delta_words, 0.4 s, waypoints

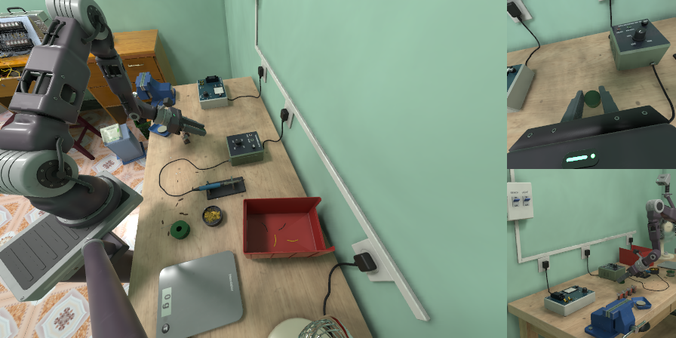R -232 531 575, 71 65 26, 34 0 -94, 34. Camera 595, 0 83 56, 100 0 0

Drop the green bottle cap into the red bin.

R right 29 up 48 near 24 cw 7 close 2
